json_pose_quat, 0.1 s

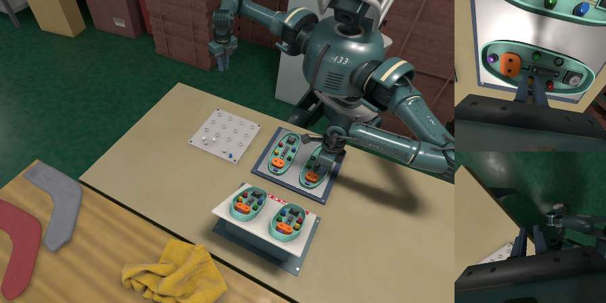R 319 -338 117, -1 0 -100, -100 -2 1, 15. L 321 243 32, 0 0 -100, -91 -41 0, 10. Base. Camera 948 561 897, -37 -52 -77, -81 59 -1
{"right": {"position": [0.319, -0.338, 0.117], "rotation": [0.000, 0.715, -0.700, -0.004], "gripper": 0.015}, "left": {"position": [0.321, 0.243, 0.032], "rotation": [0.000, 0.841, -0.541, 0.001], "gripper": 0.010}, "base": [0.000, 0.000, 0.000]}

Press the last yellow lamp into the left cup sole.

{"right": {"position": [0.320, -0.338, 0.117], "rotation": [0.001, 0.715, -0.700, -0.004]}, "left": {"position": [0.321, 0.243, 0.029], "rotation": [0.004, 0.841, -0.541, -0.002], "gripper": 0.000}}
